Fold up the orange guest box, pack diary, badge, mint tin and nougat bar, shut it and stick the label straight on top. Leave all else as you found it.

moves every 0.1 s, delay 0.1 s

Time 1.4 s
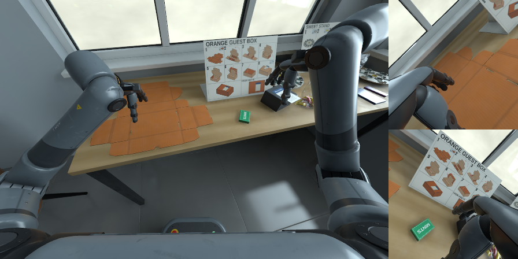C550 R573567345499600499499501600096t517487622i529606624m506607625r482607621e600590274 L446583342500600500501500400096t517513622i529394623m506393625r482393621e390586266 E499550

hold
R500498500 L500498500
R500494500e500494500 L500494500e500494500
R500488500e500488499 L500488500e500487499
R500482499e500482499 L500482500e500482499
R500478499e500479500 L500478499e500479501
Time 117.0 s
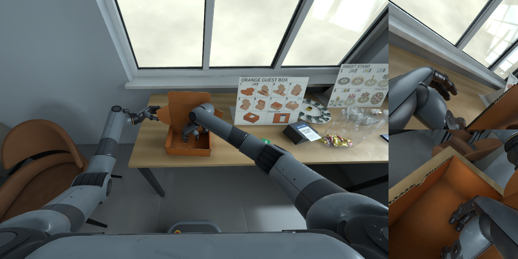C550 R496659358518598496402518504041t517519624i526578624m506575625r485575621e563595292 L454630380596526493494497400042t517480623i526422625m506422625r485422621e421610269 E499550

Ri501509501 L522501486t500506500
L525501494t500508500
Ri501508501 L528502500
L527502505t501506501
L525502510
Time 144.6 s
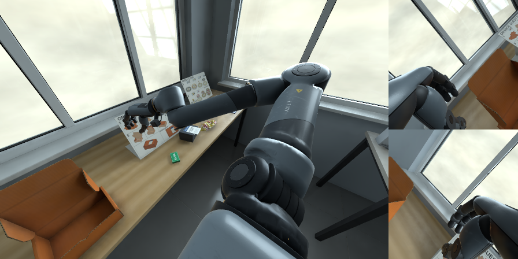C538 R441581350464593511411463527030t517524623i526570625m506570624r485570621e568530326 L363580252481593532546537420040t517481624i526425625m506424625r485425621e417615174 E448538

hold
R501499499
R501498499
hold
hold
hold
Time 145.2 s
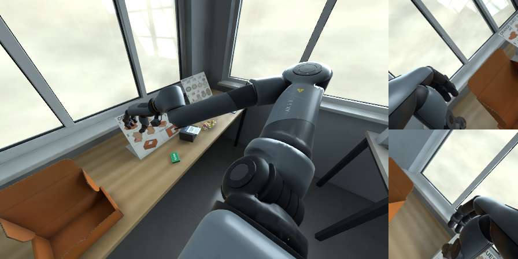C538 R441581350464593511411463527030t517524623i526570625m506570624r485570621e568529326 L363581252481593532546537420040t517481624i526425625m506424625r485425621e417615174 E448538

B500500499
B500500494
B500500487
B500500479
R501500500 B500500472
L501500501 B500500465
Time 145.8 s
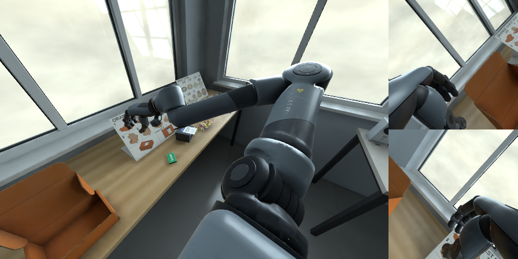C538 R441581350464593511411463527030t517524623i526570625m506570624r485570621e568529326 L363581252481593532546537420040t517481624i526425625m506424625r485425621e417615174 E448538

R501500500 B500500459
R501500501 L500500501 B500500453
B500500448
B500500443
R501500500 B500500438
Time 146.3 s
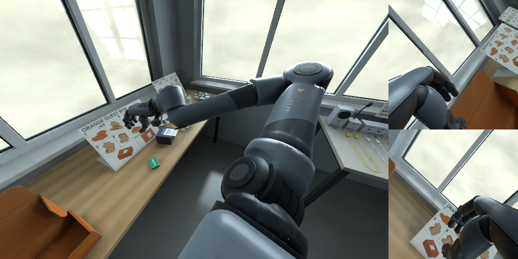C538 R441581350464593511411463527030t517524623i526570625m506570624r485570621e568529326 L363581252481593532546537420040t517481624i526425625m506424625r485425621e417615174 E448538

L501499500 B500500433
B500500429
R501500500 B500500425
L500500501 B500500421
B500500419
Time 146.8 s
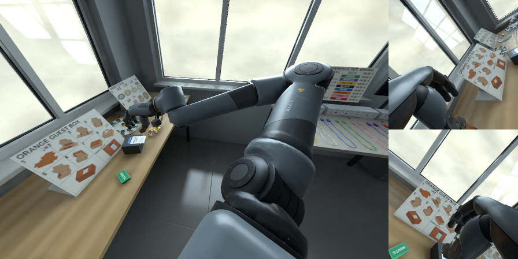C538 R442581350464593511411463527030t517524623i526570625m506570624r485570621e568529325 L363581252481593532546537419040t517481624i526425625m506424625r485425621e417615174 E448538

B500500417
R501499500 B500500416
B500500415
B500500415
B500500416
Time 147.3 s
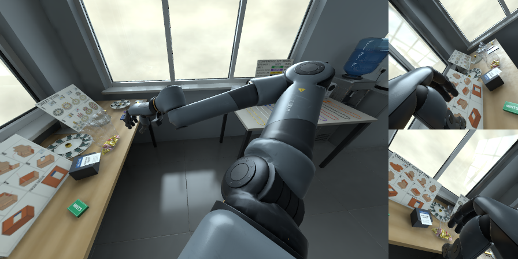C538 R442581350464593511411463527030t517524623i526570625m506570624r485570621e565529327 L363581252481593532546537419040t517481624i526425625m506424625r485425621e419615171 E448538

B500500417
B500500419
B500500421
B500500424
B500500428
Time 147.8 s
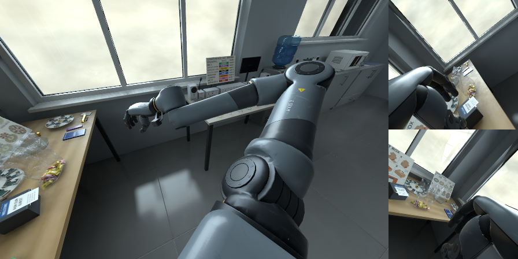C538 R442581350464593511411463527030t517524623i526570625m506570624r485570621e568529325 L363581252481593532546537419040t517481624i526425625m506424625r485425621e417615174 E448538

B500500432
L500500499 B500500436
B500500441
R499500499 B500500447
L500500499 B500500452
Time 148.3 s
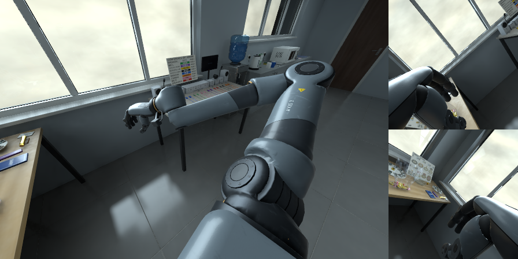C538 R441581350464593511411463527030t517524623i526570625m506570624r485570621e566529326 L363581252481593532546537419040t517481624i526425625m506424625r485425621e418615172 E448538

B500500458
L500500499 B500500465
B500500472
B500500478
R499500499 L499500499 B500500486
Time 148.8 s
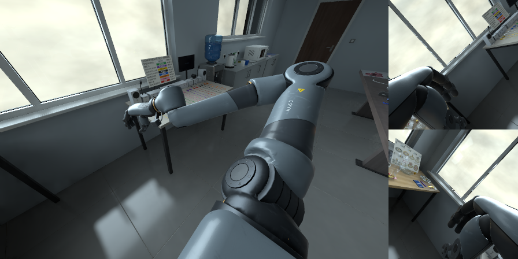C538 R441581350464593511411463527030t517524623i526570625m506570624r485570621e567529326 L363581252481593532546537419040t517481624i526425625m506424625r485425621e417615174 E448538

L499500498 B500500493
hold
hold
hold
hold
hold
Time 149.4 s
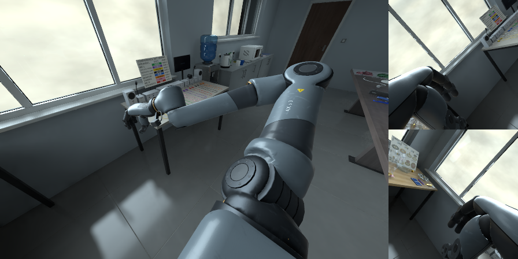C538 R441581349464593511411463527030t517524623i526570625m506570624r485570621e568529326 L363581252481593532546537420040t517481624i526425625m506424625r485425621e417615174 E448538

B503500500
B509500500
B516500499
B523500499
B529500499
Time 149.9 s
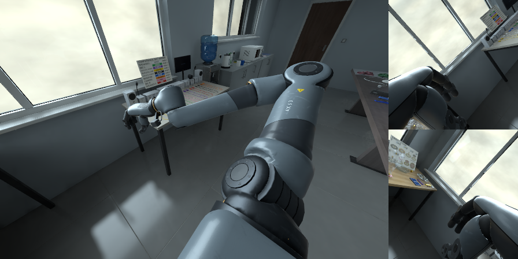C538 R441580350464593511411462526030t517524623i526570625m506570624r485570621e567529326 L363580252481593532546538420040t517481624i526425625m506424625r485425621e417615174 E448538

B535500499
B541500499
B546500499
B551500499
B556500498
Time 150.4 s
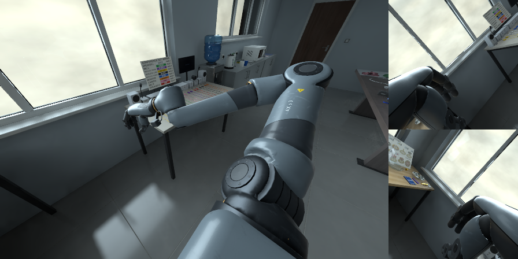C538 R441581350464593511411462527030t517524623i526570625m506570624r485570621e568529326 L363580252481593532546538420040t517481624i526425625m506424625r485425621e417615174 E448538

B559500498
B563500498
B566500498
B569500498
B570500498
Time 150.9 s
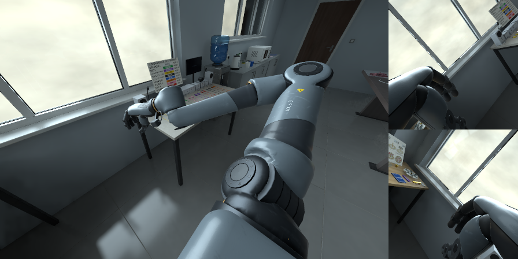C538 R441581350464593511411463527030t517524623i526570625m506570624r485570621e568529326 L363580252481593532546537420040t517481624i526425625m506424625r485425621e417615174 E448538

B572500498
B573500497
B572500497
B571500498
B571500498
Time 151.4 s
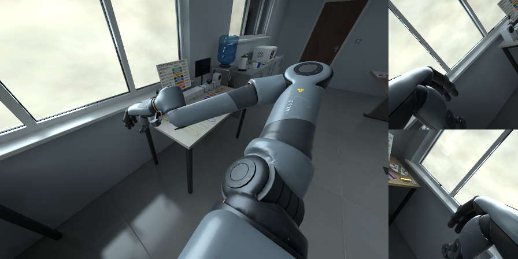C538 R441581349464593511411463527030t517524623i526570625m506570624r485570621e568529325 L363581252481593532546537419040t517481624i526425625m506424625r485425621e417615174 E448538

B569500498
B566500498
B563500498
B560500498
B556500498
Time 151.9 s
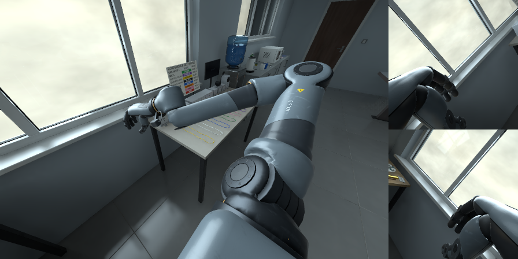C538 R441581349464593511411463527030t517524623i526570625m506570624r485570621e568529325 L363581251481593532546537419040t517481624i526425625m506424625r485425621e418615174 E448538

B552500498
B547500498
B541500499
B536500499
B530500499
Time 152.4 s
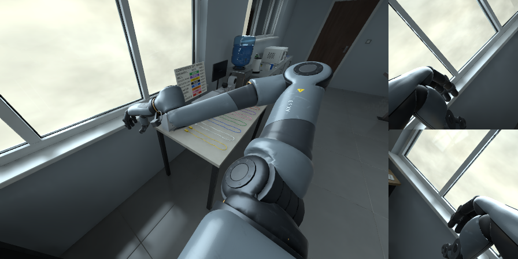C538 R441581349464593511411463527030t517524623i526570625m506570624r485570621e569529325 L363581251481593532546537419040t517481624i526425625m506424625r485425621e418615174 E448538

B523500499
B517500500
B511500500
hold
hold
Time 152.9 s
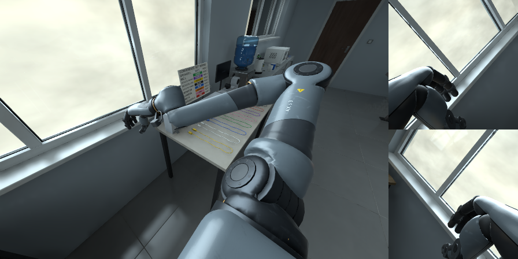C538 R441581349465593511411463527030t517524623i526570625m506570624r485570621e569529325 L363581251481593532546537419040t517481624i526425625m506424625r485425621e418615174 E448538

hold
E506500
E523501
E550503
E580505
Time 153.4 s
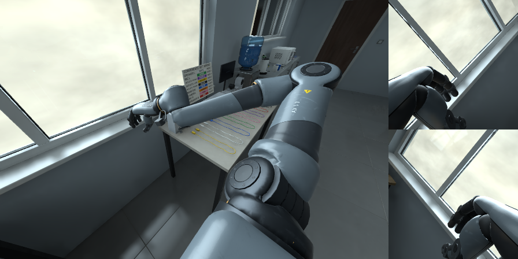C538 R452581354465593514414463534030t517524623i526570625m506570624r485570621e577529319 L366580263484593534539537416040t517481624i526425625m506424625r485425621e414615181 E453538

E609507
E633509
E650510
E660510
E661510
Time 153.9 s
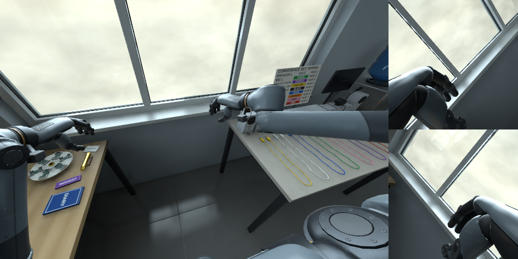C541 R548579354483593533456463582030t517524623i526570625m506570624r485570621e621528247 L424579341510593536475537411040t517481624i526425625m506424625r485425621e407614247 E493541

L501500500 E656509
R501500499 E641509
E620508
E593506
E561504
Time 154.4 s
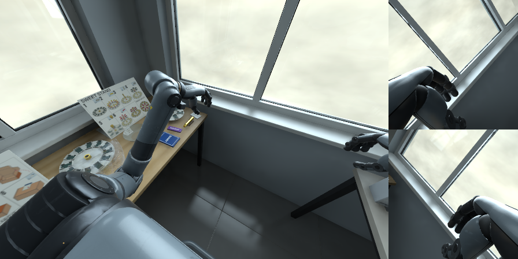C544 R624578287510593536523463590030t517524623i526570625m506570624r485570621e604527159 L523578362532593520421537451040t517481624i526425625m506424625r485425621e447613304 E536544

hold
hold
hold
hold
hold
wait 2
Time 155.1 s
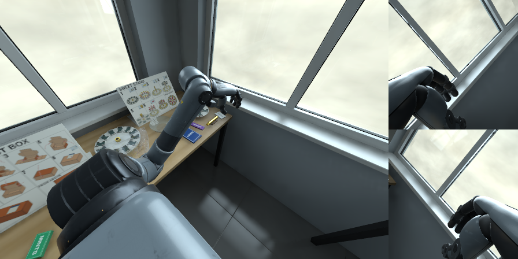C544 R630578273514593535533463587030t517524623i526570625m506570624r485570621e596526148 L538578358534593516416537460040t517481624i526425625m506424625r485425621e456612309 E542544

L494508506499499501500t500505500i500495500m500496500r500495500
L487518513498497502500t500511500i501489500m500490500r499490500
L480528521497495504500t500516500i501484500m500485500r499485500
L475535526496493505500t500518500i502483500m500483500r498483500
L473540529496492505500t500518499i502483499m500482499r498482500
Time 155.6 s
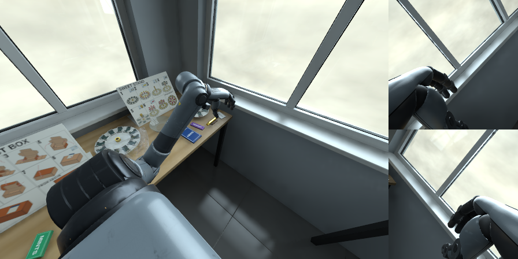C544 R630578273514593535533463587030t517524623i526570625m506570624r485570621e596526148 L530589367527595514418531452070t517496624i528410626m506410625r484410621e451614306 E542544

L473540529496493505500t500517498i501488499m500483500r499486500
L473539528496493505500i501491499
L472540528496492506500i501494499m500494500r499494500
L472540528497492506500
L473539528497493505500
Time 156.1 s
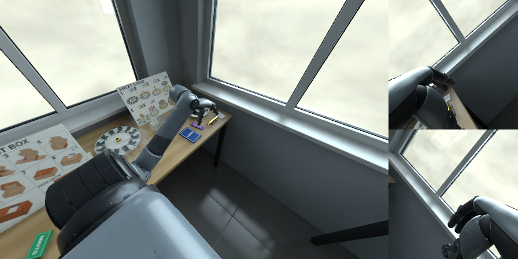C544 R630578273514593535533463587030t517524623i526570625m506570624r485570621e596526148 L515611382516598510423519439096t517513622i529395624m506393625r482394621e445615301 E542544

L473539529496493505500
L473539529496493506500e500499502
L473540529497492506500
L474539527497493505500
L477533523497494504500
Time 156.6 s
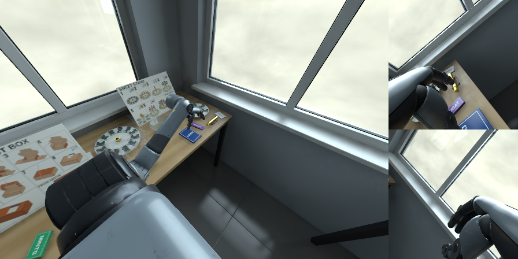C544 R630578273514593535533463587030t517524623i526570625m506570624r485570621e596526148 L498635399505600503431505428096t517513622i529394623m506393625r482393621e444614303 E542544

L482526518498495504500
L487525514499496503500
R500500500 L491528511499497502500
L495530506
L498531502500499501500
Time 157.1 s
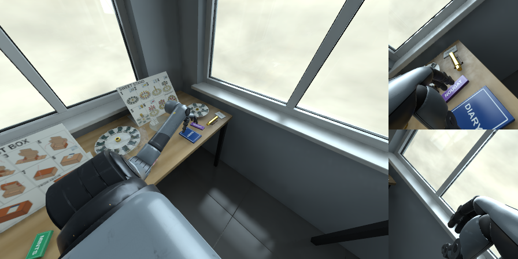C544 R630578273514593535533463587030t517524623i526570625m506570624r485570621e596526148 L492651405501600500435501424096t517513622i529394623m506393625r482393621e445613305 E542544

L499527500
L500519500
L500510499
hold
hold
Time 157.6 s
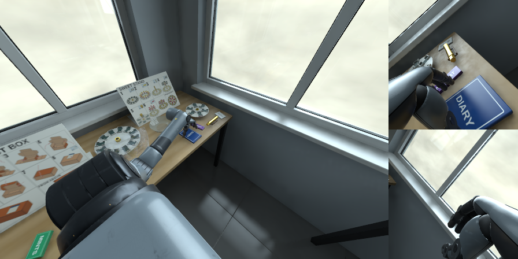C544 R630578273514593535533463587030t517524623i526570625m506570624r485570621e597526148 L492658405500600500436500424096t517513622i529394623m506393625r482393621e446614304 E542544

hold
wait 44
L503503498
L505506497
L504508497
L502508499
